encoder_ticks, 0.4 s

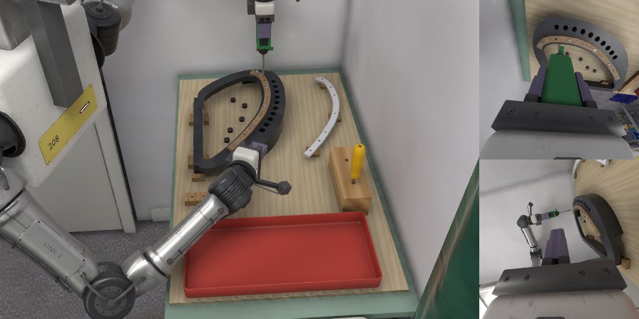R joints 35 5 -52 96 78 -41 48, 458 184 213, 6 99 -14, -1 -14 -99, 0. L joints 70 101 -74 101 93 -86 22, 330 636 263, 0 0 -100, 37 -93 0, 42. Torso joints 359. Base. Camera 738 -718 1084, -25 68 -69, 95 33 -2
2445,2106,1456,3137,2937,1583,2595,0,2850,3193,1203,3193,3104,1070,2300,42,359,0,0,2048

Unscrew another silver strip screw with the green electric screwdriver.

2444,2105,1456,3136,2937,1583,2594,1,2848,3156,1221,3214,3094,1054,2357,32,359,0,0,2048
